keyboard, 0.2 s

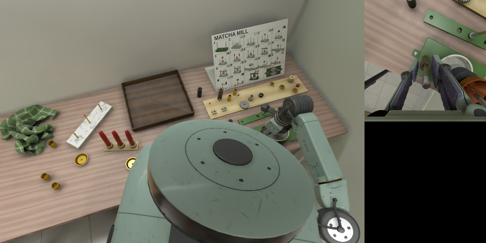R 344 862 449, -11 99 12, 73 0 68, 28. Base. Camera 941, -1 86 51, 100 1 0

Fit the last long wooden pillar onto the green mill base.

> r26
